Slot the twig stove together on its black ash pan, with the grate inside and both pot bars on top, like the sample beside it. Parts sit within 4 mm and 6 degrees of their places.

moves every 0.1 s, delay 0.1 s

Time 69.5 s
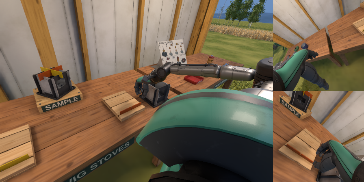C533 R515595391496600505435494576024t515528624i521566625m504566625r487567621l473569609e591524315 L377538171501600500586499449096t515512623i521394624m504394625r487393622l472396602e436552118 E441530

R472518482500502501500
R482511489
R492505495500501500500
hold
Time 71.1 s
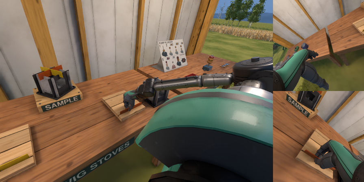C533 R502611383496600505437494578002t515538625i521556625m504553626r487553622l473556609e585528323 L377538171501600500586499449096t515512623i521394624m504394625r487393622l472396602e436551118 E441530

Rt500502499i500497500m500498499r501499500l500497500
Rt501509497i500498498m500496498r501498499l500496500
Rt501516494i500495497m500495498r501497499
R501499500t502520492i499493496m500494497
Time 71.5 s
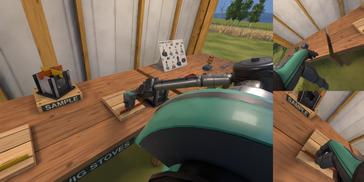C533 R502611383496600505437494578000t515538624i521553625m504553626r488553622l472551609e585528322 L377538171501600500586499449096t515512623i521394624m504394625r487393622l472396602e436551118 E441530

R500492500t502519493
R500482500t502518493r500496498
R501466501
R503452503501500500500e511494487
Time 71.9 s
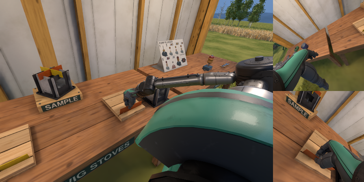C533 R502606383496600505437494578000t515540624i520553624m504553626r487553622l473550609e586527321 L377538171501600500586499449096t515512623i521394624m504394625r487393622l472396602e436551117 E441530

R509443508501500499500i500492497e512494485
R515441515501500499500i500490496r501500500e510495487
R524448525t501516494e507497490
R531457533501500499500e504501495
